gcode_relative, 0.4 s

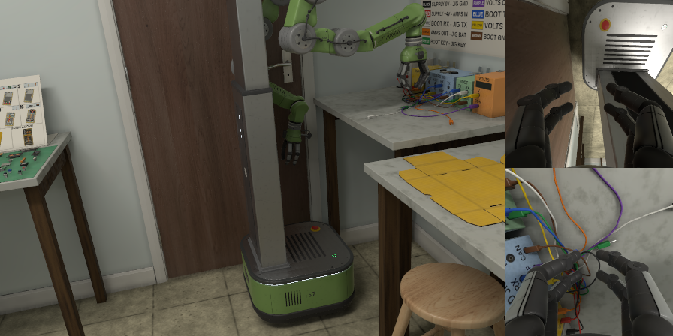R 488 -132 938, 0 0 -100, -99 16 0, 21, tips 18 -19 146, 18 18 147, -18 19 147, -18 -19 147. L 56 192 600, -25 0 -97, 0 -100 0, 50, tips 18 33 146, 18 -33 146, -18 -33 146, -18 33 146. Base. Camera -407 -1714 1305, 14 93 -35, 98 -19 -10

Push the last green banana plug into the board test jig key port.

T1 G91 G1 X-36.4 Y-5.7 Z-7.6 A0.1 B0.1 C40.0 S21.1
T2 G91 G1 X0.0 Y0.0 Z0.0 A0.0 B0.0 C0.0 S50.4
